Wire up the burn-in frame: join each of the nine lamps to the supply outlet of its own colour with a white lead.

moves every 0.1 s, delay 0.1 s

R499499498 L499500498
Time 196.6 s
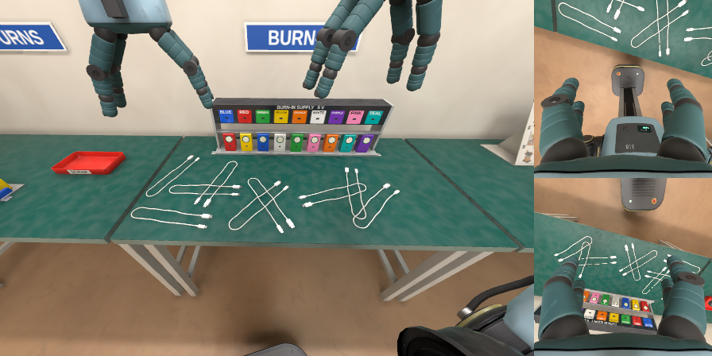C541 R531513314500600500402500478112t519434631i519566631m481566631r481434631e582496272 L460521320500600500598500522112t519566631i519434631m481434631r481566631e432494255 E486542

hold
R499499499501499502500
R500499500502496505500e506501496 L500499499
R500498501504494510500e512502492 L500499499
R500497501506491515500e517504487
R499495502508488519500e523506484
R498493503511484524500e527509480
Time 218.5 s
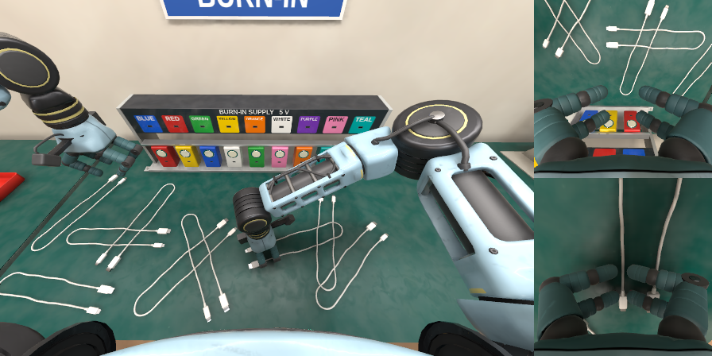C549 R497629295510599503532500405011t519486608i519513607m481513607r481487607e560541302 L413575320500600500400500501033t519525610i519475610m481475610r481525610e375537256 E500550

Rt500499500
Rm500501501
hold
Rm500502501r500498501
Rt500505500i500495500m500496501r500504501
hold
Rt500505500i500495500
R501500499t500505500i500495500m500495500r500505500
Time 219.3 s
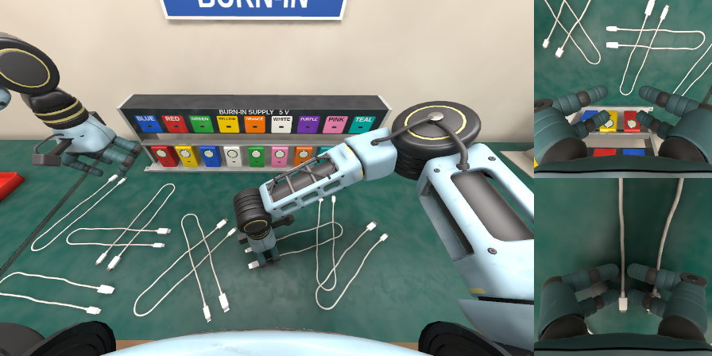C549 R497630295510599503532500405007t519488609i519512609m481512609r481488609e560542302 L413575320500600500400500501033t519525610i519475610m481475610r481525610e375537256 E500550

Rt500505500i500495500m500495500r500505500
Rt500505500i500495500m500495500r500505500
Rt500504500i500496500m500495500r500505500
Rt500502498i500497498m500498498r500502498
Rt500503497i500495496m500496497r500504497
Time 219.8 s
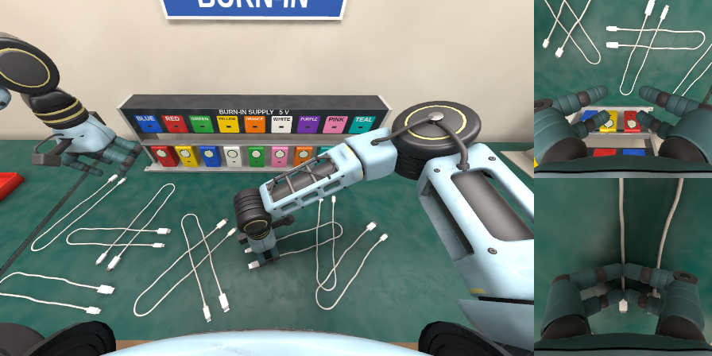C549 R497630295510599503532500405000t519494610i519507610m481507609r481493609e560542302 L413575320500600500400500501033t519525610i519475610m481475610r481525610e375537256 E500550

Rt500503497m500496497r500504497
Rt500503498i500495497
hold
Rt500503498m500496498r500504498
Rt500504498i500494497
Ri500494496m500495497r500505497
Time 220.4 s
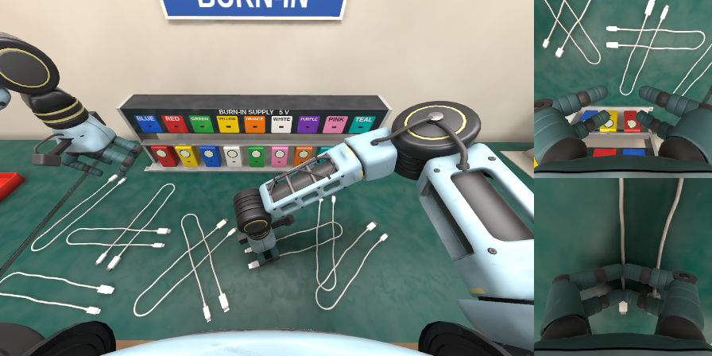C549 R497630295510599503532500405000t519494609i519506609m481506608r481494608e560542302 L413575320500600500400500501033t519525610i519475610m481475610r481525610e375537256 E500550

R500497499t500505497i500493495m500494496r500506496
R500493499e499493499
R501486499t500505496i500492494m500493495r500507495
R501481499
R501479499t500506496i500491493m500492494r500508494
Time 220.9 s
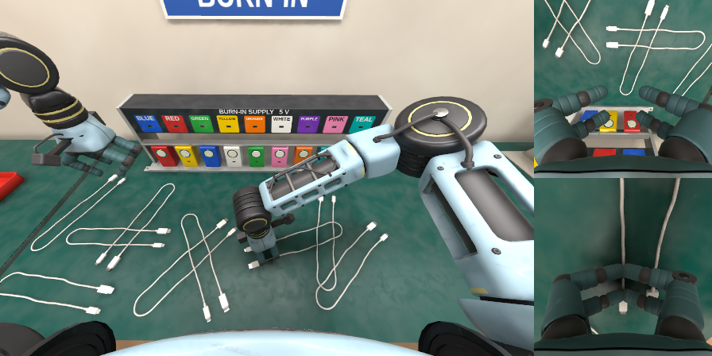C549 R497627295510599503532500405000t519495609i519506609m481506608r481494608e560540302 L413575320500600500400500501033t519525610i519475610m481475610r481525610e375537256 E500550

R501481499t500506496r500509494
R501487499t500506495i500490492m500491493r500509493
Rt500507495r500510493
Ri500489492m500490492r500510492
Rt500507494i500488491m500489491r500511491
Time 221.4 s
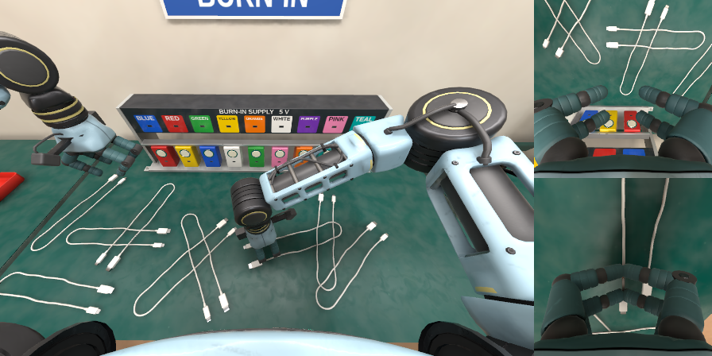C549 R497621295510599503532500405000t519495608i519505609m481506609r481495609e562537301 L413575320500600500400500501033t519525610i519475610m481475610r481525610e375537256 E500550

Rt500508494i500488490
Ri500487490m500488490r500512490
R501498500500501500500t500508493i500487489r500512489
R501489501500503500500t500509493m500487489r500513489
R502480504500506500500i500486488m500486488r500513488
R504476512500516500500t500509493r500514488
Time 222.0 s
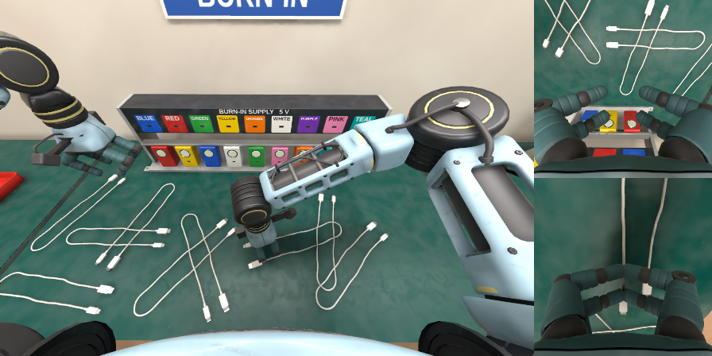C549 R497620295510599503531500405000t519495608i519505609m481506609r481495609e562536301 L413575320500600500400500501033t519525610i519475610m481475610r481525610e375537256 E500550

R507478521500526500500t500509492i500485487m500485487r500514487
R509483530500537500500t500510491i500485486m500485486r500515486e512495498
R511488536500545500500i500484486e511496498
R511492539501549500500i500484485m500484485r500516485e510496498
R512495541501551500500t500511491e508500499
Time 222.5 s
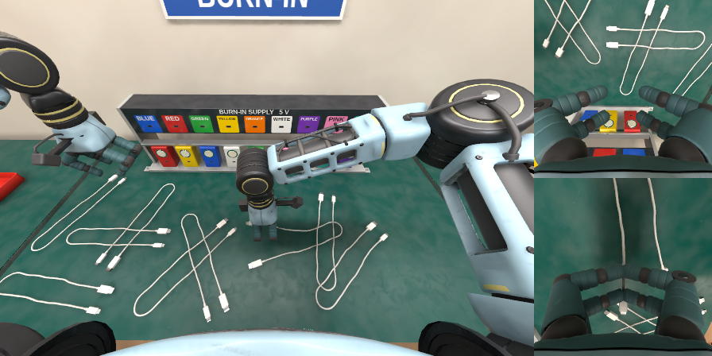C549 R500613306511599498483499401000t519496608i519505608m481506609r481495609e567533300 L413575320500600500400500501033t519525610i519475610m481475610r481525610e375537256 E500550

R512496541501551500500i500483484m500483484r500516484e506503500
R513497541500551500500t500511490m500483483r500517483e506503500
R513497541501551500500i500482483e504503500
R513497541501551500500t500512489i500482482m500482482r500518482e503502500
R512497541501550500500m500482481
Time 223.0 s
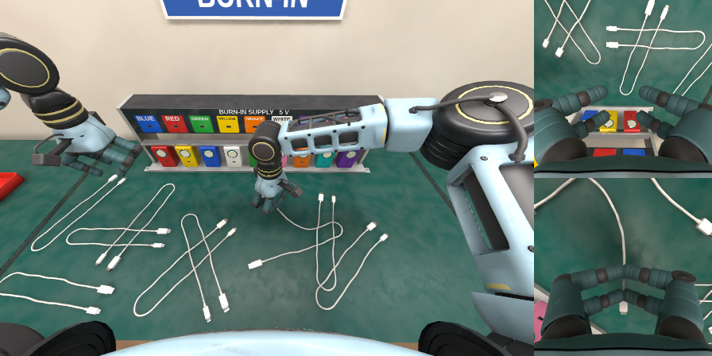C549 R505612322507599492424500435000t519496608i519505608m481506609r481495609e569534300 L413575320500600500400500501033t519525610i519475610m481475610r481525610e375537256 E500550

R512498542500550500500i500481481m500481481r500518481
R512502546500548499500t500513488m500481480r500519480
R512507550500545499500i500481480m500481479
R509513549501534499500i500480479m500480479r500519479e482518505
R506518544501523500500t500513487m500480478r500520478e478520505
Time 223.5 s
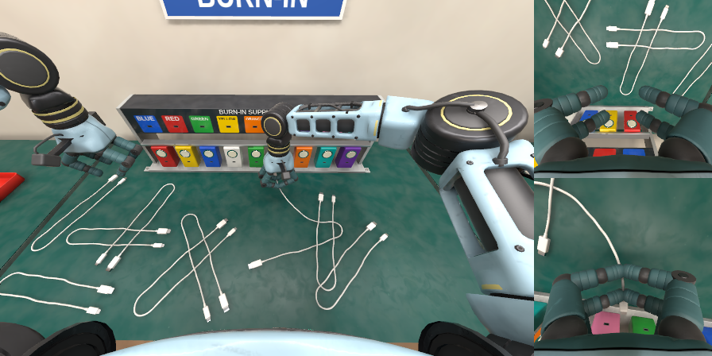C549 R509613341502599488400501492000t519496608i519505608m481506609r481495609e567539301 L413575320500600500400500501033t519525610i519475610m481475610r481525610e375537256 E500550

R503518534t500514487i500480478e478519504
R502515525i500480477m500479477r500520477e481517503
R502510515t500514487e486511502
R501506508
R501503503
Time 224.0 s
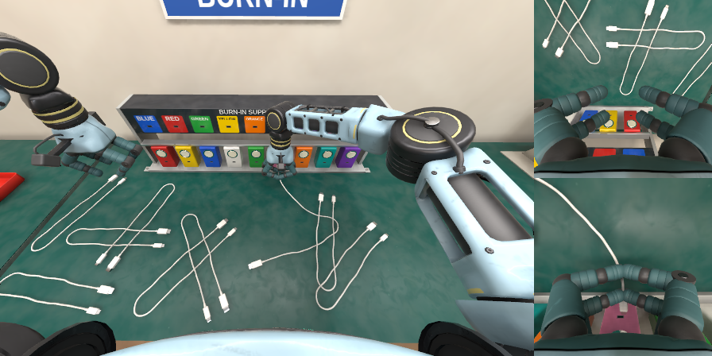C549 R510618350501599488400501502000t519496608i519505608m481506609r481495609e561544302 L413575320500600500400500501033t519525610i519475610m481475610r481525610e375537256 E500550

hold
hold
hold
R503501502
R506502504
R506502506
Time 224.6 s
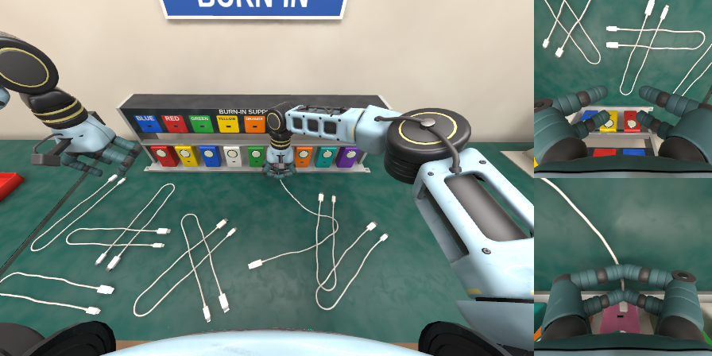C549 R511619352501599489400501502000t519496608i519505608m481506609r481495609e560545302 L413575320500600500400500501033t519525610i519475610m481475610r481525610e375537256 E500550

R504502506500500499500
R502502505
R501502504
R501502504
R501501504
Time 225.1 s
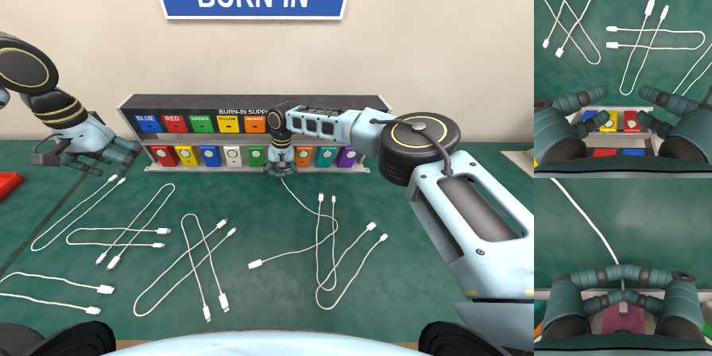C549 R511620354502599488400502502000t519496608i519505608m481506609r481495609e558546303 L413575320500600500400500501033t519525610i519475610m481475610r481525610e375537256 E500550

R501501505
R501500506
R501499507
R501498508
R502498509
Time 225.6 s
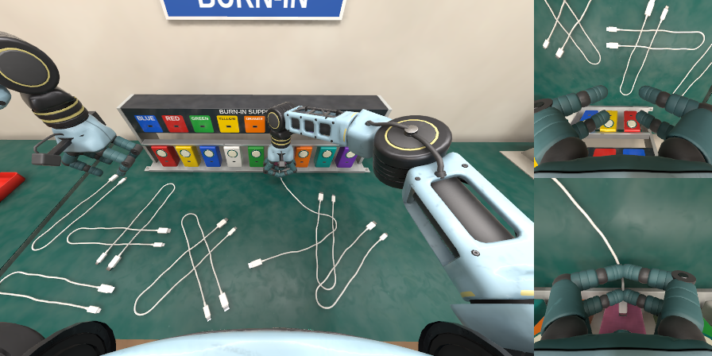C549 R511620356502599488400502502000t519496608i519505608m481505609r481494609e556548303 L413575321500600500400500501033t519525610i519475610m481475610r481525610e375537257 E500550

R502499509
hold
hold
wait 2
R502500505t500511489i500482481m500482480r500518480
R502500503t500499496i500495492m500495491r500505491
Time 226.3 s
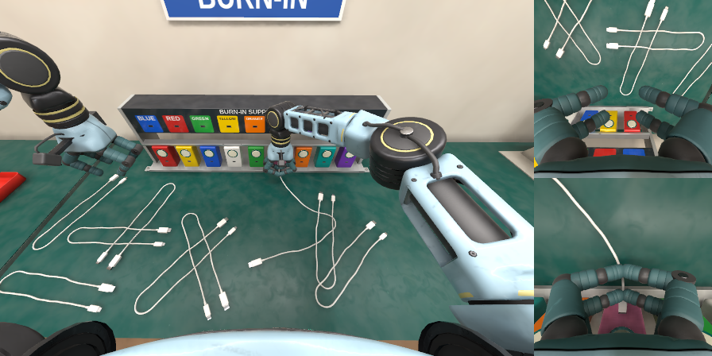C549 R511620357502599489400502502000t519496608i519505608m481505609r481494609e555548304 L413575321500600500400500501033t519525610i519475610m481475610r481525610e375537258 E500550

R502500502t500486501i500513500m500512499r500488499
R502500501t500483502i500520502m500519501r500481501
Rt500484503m500522503r500478503
R502499496t500490502i500512502m500516503r500483503
R501496490501500500500m500506501r500494501
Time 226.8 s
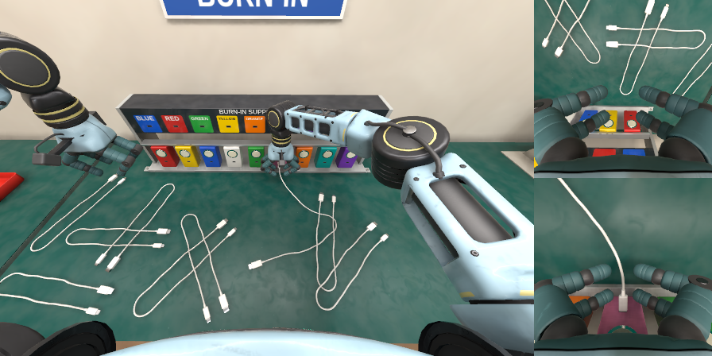C550 R511621356501599489400502502027t519478609i519521609m481523609r481477609e556548302 L413575320500600500400500501033t519525610i519475610m481475610r481525610e375536256 E500550

R501494483t500498500m500501500
R503492475502500501500r500501500
R506490466501501501500e532478496
R516487457501503501500
R528487450501505501500
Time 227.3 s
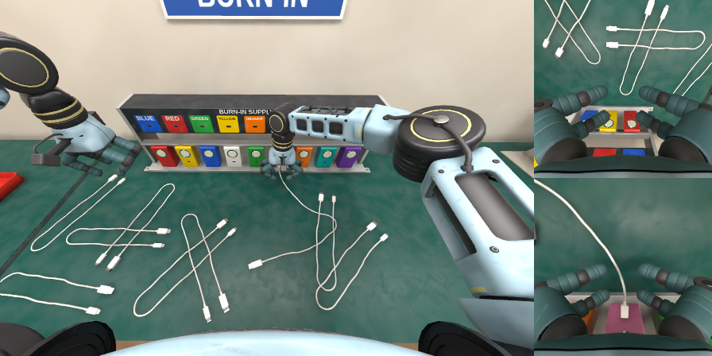C549 R513618347501600491400501503033t519475609i519525610m481525609r481475610e566541301 L413575320500600500400500501033t519525610i519475610m481475610r481525610e375537256 E500550

R541489451501507501500
R551491456501509501500e561480477
R558494463500511500500e560485472
R563497468500512500500r500499500e558489468
R565499471500512500500
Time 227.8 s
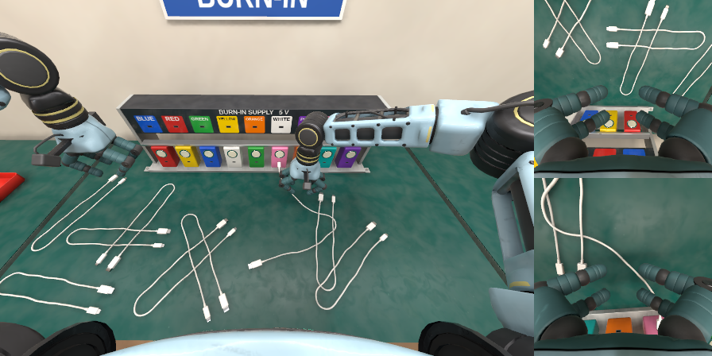C549 R531614331499600494401500515033t519475609i519525610m481525609r481475610e590533292 L413575320500600500400500501033t519525610i519475610m481475610r481525610e375537256 E500550

R564501474501511500500
R558504479501510500500
R549508486501508500500e537513470
R534511494500506499500e523515482
R521512500
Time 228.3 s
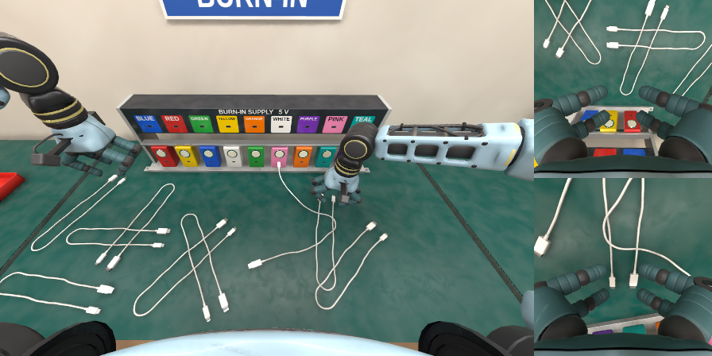C549 R550616324498600496404499526033t519475609i519525610m481525609r481475610e605534280 L413575320500600500400500501033t519525610i519475610m481475610r481525610e375537256 E500550

R511510503
R505506503
R502503501
hold
hold
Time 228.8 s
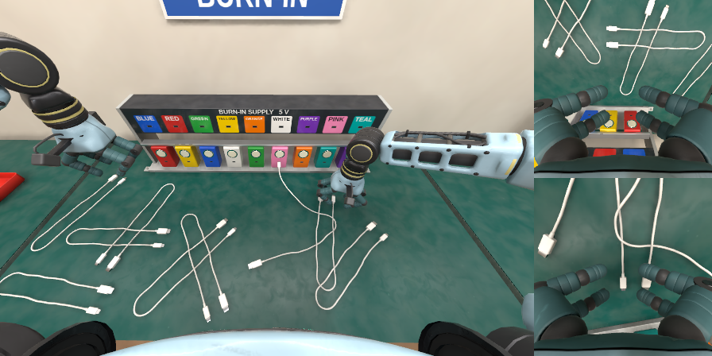C549 R554619324499600495404500528033t519475609i519525610m481525609r481475610e608537278 L413575320500600500400500501033t519525610i519475610m481475610r481525610e375537256 E500550

hold
R500509498499500501500t500505500i500495500m500495500r500505500
R500517497497499501500
R500523497496499501500t500505500i500495500
R500523497496499501500t500505500i500495500m500495500r500505500
R500520498t500501499i500499499m500499499r500501499
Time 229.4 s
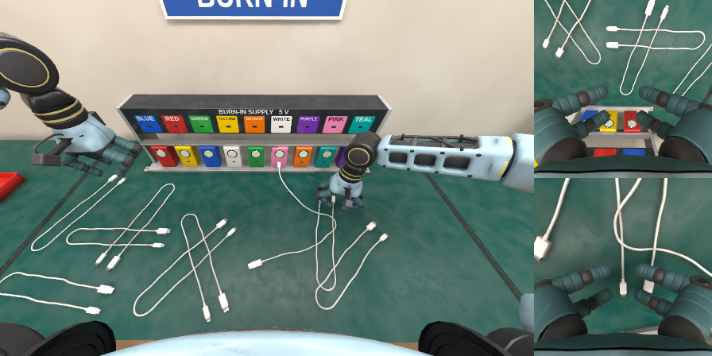C549 R554623324498600493404500528024t519480609i519520609m481521609r481479609e607539280 L413575320500600500400500501033t519525610i519475610m481475610r481525610e375537256 E500550

R500516498t500505497i500493496m500493496r500507496
R500511499t500502500i500498500m500497500r500503500
R501508499t500504498i500494497m500494497r500506497
Rt500507496i500489494m500490494r500511494
Rt500500501i500501501m500501501r500500501
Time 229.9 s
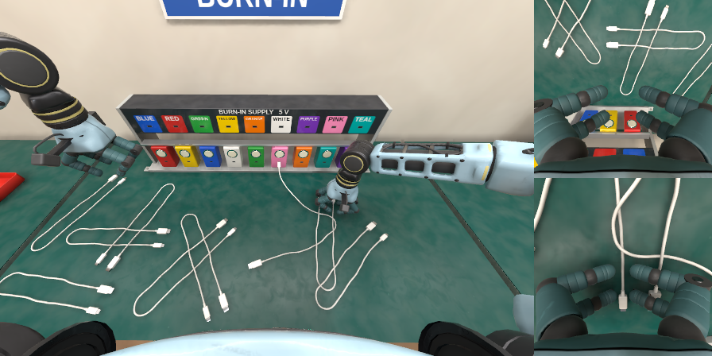C549 R554630324497599490404500527012t519485607i519514607m481514607r481486607e606542281 L413575320500600500400500501033t519525610i519475610m481475610r481525610e375537256 E500550

Rm500503503r500497503
R500500499t500496503
hold
hold
Rt500505500i500496500m500496501r500504501
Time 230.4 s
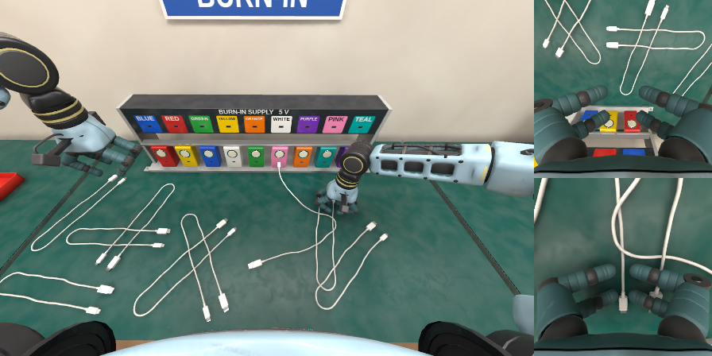C549 R554630324497600491404500527015t519484609i519515609m481514608r481486608e606542281 L413575320500600500400500501033t519525610i519475610m481475610r481525610e375537256 E500550

Rt500505500
Rt500505500i500495500m500496501
R501500499t500505500i500496500m500496500r500504500
Rt500505500i500496500m500496500r500504500
Rt500505500i500496500m500496500r500504500
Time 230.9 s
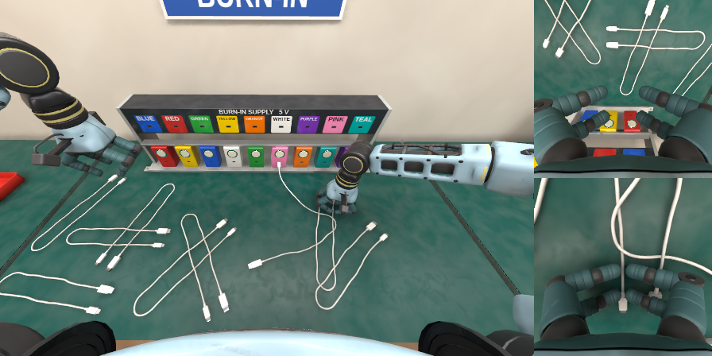C549 R554630324497600491404500527001t519492609i519510609m481509608r481491608e606542281 L413575320500600500400500501033t519525610i519475610m481475610r481525610e375537256 E500550

Ri500496501m500496501r500504501
Rt500502500i500496500m500496500r500504500
Rt500503498i500496497m500496497r500504497
Ri500496497m500496497r500504497
Rt500504498i500496497m500496497r500504497
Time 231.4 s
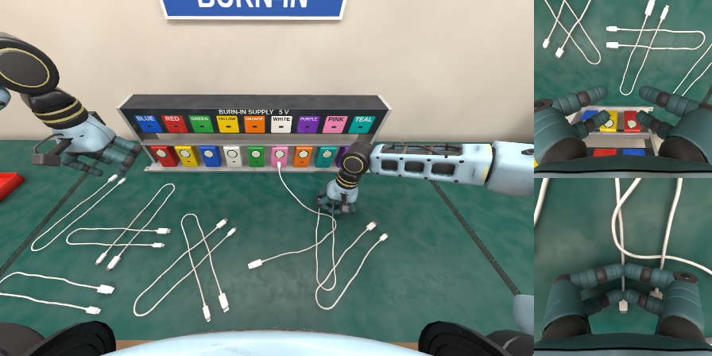C549 R554630324497600491404500527000t519495609i519507609m481507609r481494609e606542281 L413575320500600500400500501033t519525610i519475610m481475610r481525610e375537256 E500550

Rt500503498
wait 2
R500499500
R500497500
R500493499
R500487499
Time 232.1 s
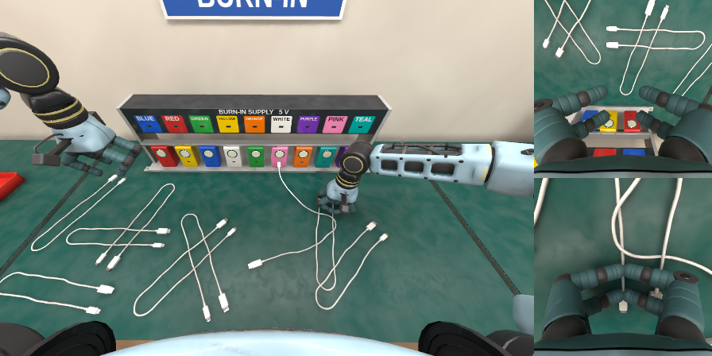C549 R554629324497600491404500527000t519495609i519507609m481506608r481494608e606542281 L413575320500600500400500501033t519525610i519475610m481475610r481525610e375537256 E500550

R500481499t500503498i500495497m500496498r500504498
R501479499t500504497i500495496m500495497r500505497e501490497
R500481499i500494496
R500486499m500494496r500506496
Rt500505497i500493495m500494495r500506495
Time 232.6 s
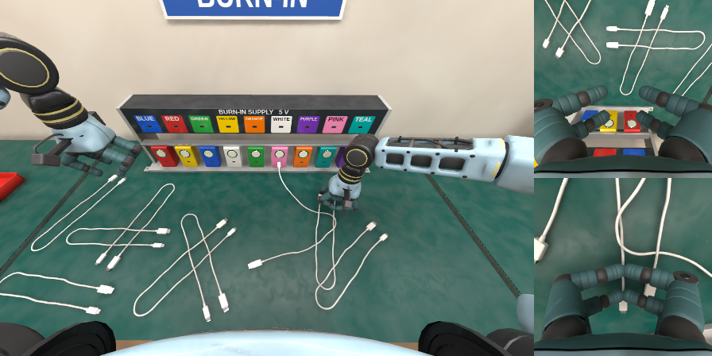C549 R554623324497600491404500527000t519495609i519507609m481506609r481494609e607539280 L413575320500600500400500501033t519525610i519475610m481475610r481525610e375537256 E500550

Rt500505496i500492494m500493494r500507494
Rm500492494r500508494
Rt500506496i500491494
Ri500491493m500491493r500509493
R501498499t500506495i500490492
R500490500499499500500t500507495m500490492r500510492
R500481503499498500500t500507494i500489491r500511491
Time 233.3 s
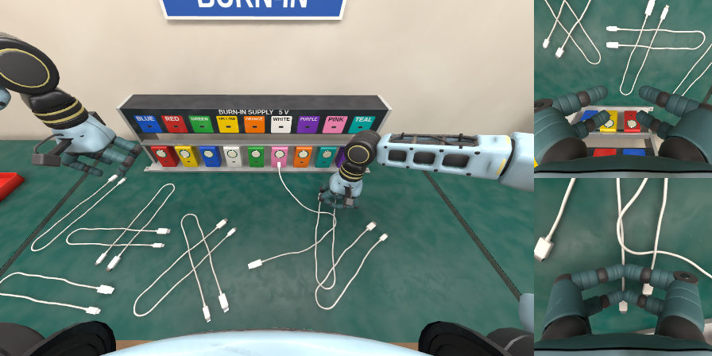C549 R554621324497600490404500527000t519496608i519507609m481506609r481494609e607539280 L413575320500600500400500501033t519525610i519475610m481475610r481525610e375537256 E500550

R499473514499493500500m500489491
R498472526499486500500t500507494i500488490m500488490r500512490
R497481542499481500500t500508494
R496493552499480500500i500487489m500487489r500513489e466503530
R497506552500485500500t500508493e464507530
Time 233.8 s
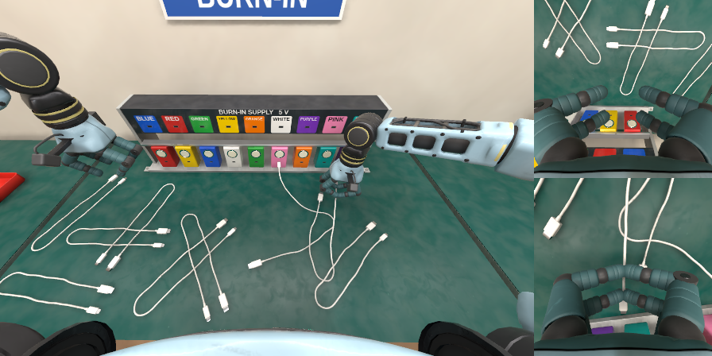C549 R554613333499599488401500513000t519496608i519506608m481506609r481494609e601537285 L413575320500600500400500501033t519525610i519475610m481475610r481525610e375537256 E500550

R498514545500490499500t500509493i500486488m500486488r500514488
R499516534
R500514523t500509492i500485487m500486487r500514487
R501510514t500510492m500485486r500515486
R501506508t500510491i500484486
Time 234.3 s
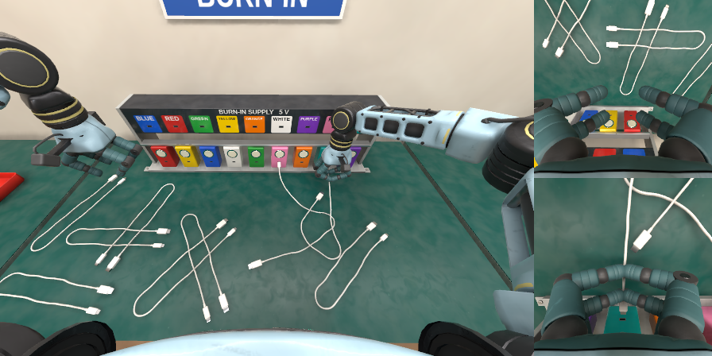C549 R553617348501599487400501502000t519496608i519506608m481506609r481495609e592541293 L413575320500600500400500501033t519525610i519475610m481475610r481525610e375537256 E500550

Rm500484485r500516485
Ri500484485
Rt500511491i500483485m500483484r500517484
Rt500511490i500483484m500483483r500517483
Ri500482484m500482483
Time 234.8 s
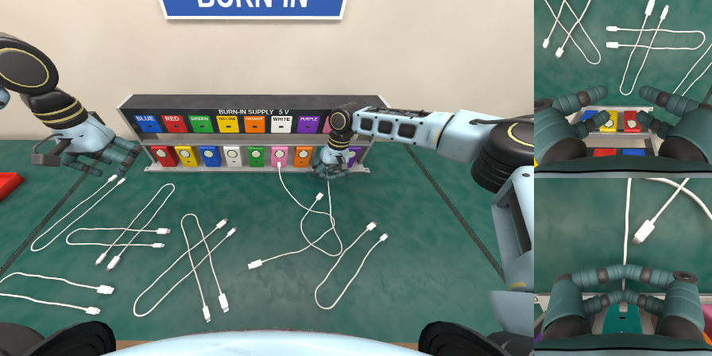C549 R553619349501599488400501502000t519497608i519506608m481506609r481495609e591541293 L413575320500600500400500501033t519525610i519475610m481475610r481525610e375537256 E500550

Ri500482483m500482482r500518482
Rt500512489i500482482m500482481r500518481
Ri500481482m500481481
R501500501t500512488i500481481m500481480r500519480
R502501504t500513488i500481480m500481479r500519479
R502502506i500480480m500480479r500520479
R502502506t500513487i500480479m500480478r500520478
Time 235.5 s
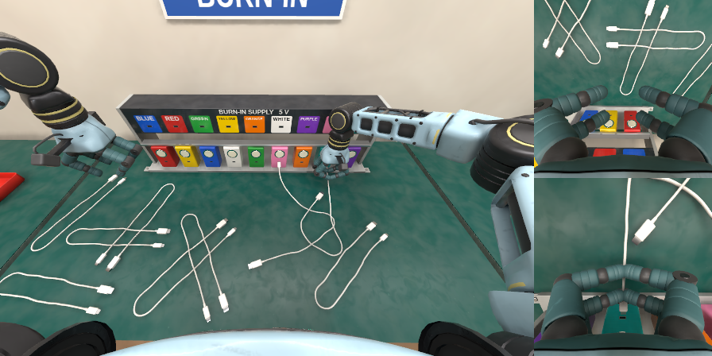C549 R553619350501599488400501502000t519497608i519506608m481506609r481495609e590542294 L413575320500600500400500501033t519525610i519475610m481475610r481525610e375537256 E500550

R501502506r500520477
R501502505t500514487i500479478m500479477r500521477
R500501504
R500501503
R501500503
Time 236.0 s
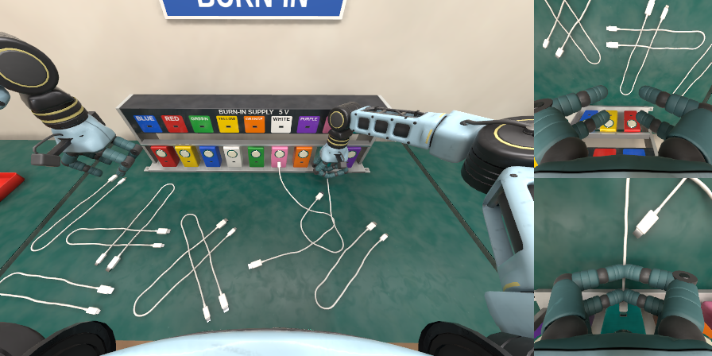C549 R554620353501599488400501502000t519497608i519506608m481506609r481495609e588543295 L413575320500600500400500501033t519525610i519475610m481475610r481525610e375537256 E500550

R501500504
R501500505
R501499506
R501499506
R501499506
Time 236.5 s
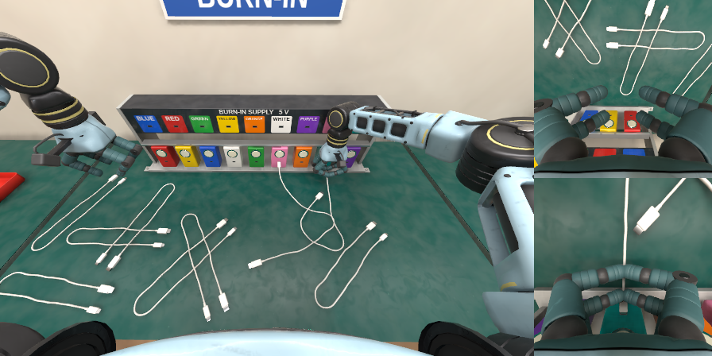C549 R554620354501599488400501502000t519497608i519506608m481506609r481495609e587544296 L413575320500600500400500501033t519525610i519475610m481475610r481525610e375537257 E500550

Rm500479476
hold
hold
hold
hold
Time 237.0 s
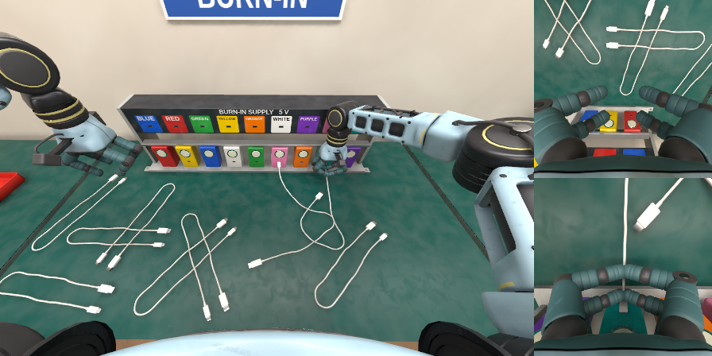C549 R554620355501599488400501502000t519497608i519506608m481506609r481495609e587544296 L413575321500600500400500501033t519525610i519475610m481475610r481525610e375537257 E500550

hold
Rt500511489i500482481m500482480r500518480
R501499502t500499496i500495492m500494491r500505491
R501499501t500484501i500512500m500512499r500487499
Rt500480502i500519502m500519501r500480501
Rt500483503m500522502r500478502
R500499497m500515502r500486502
R500497491m500506501r500495501
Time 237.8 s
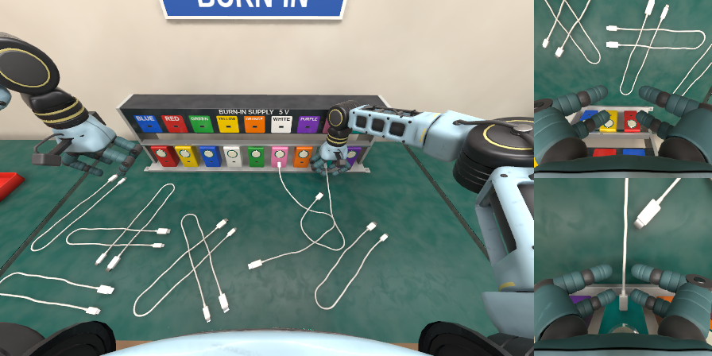C550 R554620355501599488400501502028t519477609i519521609m481523609r481477609e587544295 L413575320500600500400500501033t519525610i519475610m481475610r481525610e375537255 E500550

R500495483501500501500m500500501
R499492473501499501500e520488488
R497489463501496501500i500501500e525485484
R491487452501489500500e526483481
R484488444501482500500e523485482
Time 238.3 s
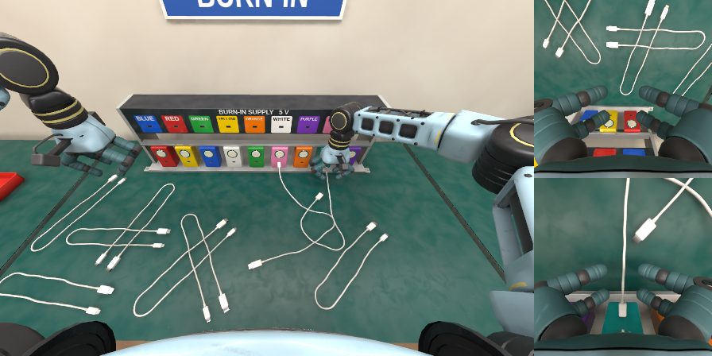C549 R553618349501599489400501501033t519476609i519524609m481525610r481475610e592541292 L413575320500600500400500501033t519525610i519475610m481475610r481525610e375537256 E500550

R476490442501473500500e516487486
R470493445500466501500e508491492
R466496450500461501500e499493499
R464498455499458501500
R463499457499457501500
